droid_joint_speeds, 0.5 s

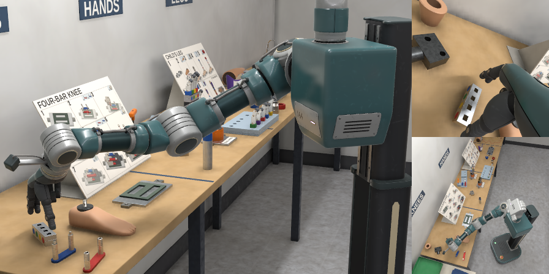R joints 60 4 -45 51 2 -102 93, 697 -122 838, 0 0 -100, 34 -94 0, 96, tips 15 -11 123, 24 105 124, 6 105 126, -10 40 66, -21 39 60. Torso joints 666. Base. Camera 664 1321 1408, -23 -94 -26, -97 24 0

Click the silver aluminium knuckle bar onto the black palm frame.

[-0.06, -0.02, 0.01, -0.11, -0.02, 0.14, 0.05, 0.00, 0.000, 0.000, 0.000, 0.000, 0.000, 0.000, 0.000, 0.000, 0.000, 0.000, 0.000, 0.000, 0.000, 0.000, 0.000, 0.000, 0.000, 0.000, 0.000]
